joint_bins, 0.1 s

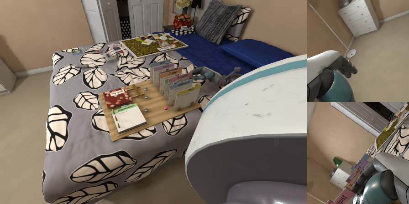R joints 6 26 69 88 122 -73 11, 341 -752 843, 65 76 -1, 76 -65 0, 0, tips 21 50 153, 33 68 154, 9 68 154. L joints 91 44 -23 104 50 -104 27, 789 338 1074, 0 0 -100, -100 0 0, 119, tips 22 14 152, 30 -130 154, 6 -130 154. Torso joints 345. Base. Head -60 45. Camera 202 -71 1297, 35 -61 -71, -87 -50 0

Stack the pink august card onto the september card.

125 131 132 135 129 131 138 0 128 128 128 128 128 128 128 128 128 128 128 128 128 128 128 128 255 128 128 128 128 128 128 128 128 128 128 128 128 128 128 128
